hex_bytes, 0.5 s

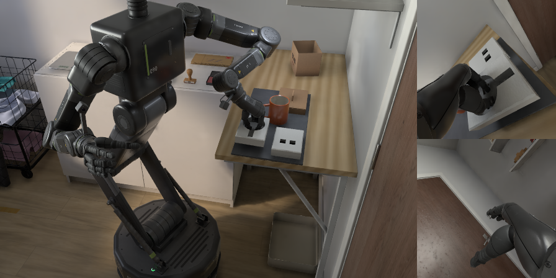R -213 594 752, 95 -10 -28, -30 -38 -88, 96, tips 15 -12 123, 21 106 124, 4 106 125, -13 107 122, -28 104 102. L 157 868 1231, 6 99 12, -97 3 26, 3, tips 15 -33 124, 16 -58 126, 6 -44 66, -9 -40 59, -21 -40 53. Base. Camera 928, -1 60 80, 100 1 0

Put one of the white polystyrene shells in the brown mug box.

8008008008008008000008008008008008008008008008008008008008008008007B67EB71D7FE8007F2FFF7FB80A80C8008008008008008007F27E47FC800800800800800800
